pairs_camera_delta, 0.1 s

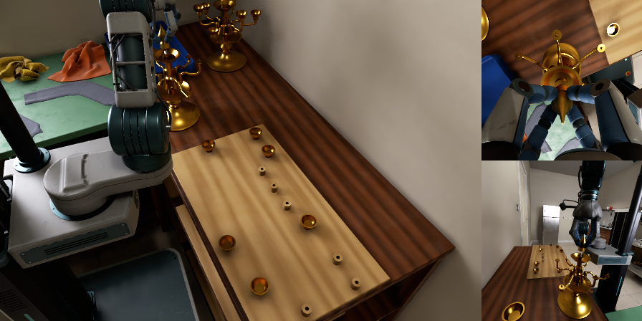R -234 -377 1111, 1 69 72, -71 51 -48, 24, tips 0 -21 156, 22 0 156, 0 22 157, -21 0 157. Base. Camera 853, -1 -69 -72

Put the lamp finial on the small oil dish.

position x=+0 y=+0 z=+1 grip=-15 thumb thumb_x=+0 thumb_y=+26 thumb_z=-16 index index_x=-41 index_y=+1 index_z=-31 middle middle_x=-1 middle_y=-44 middle_z=-34 ring ring_x=+43 ring_y=+1 ring_z=-33 | base forward=+0 left=+0 turn_left=+0.0
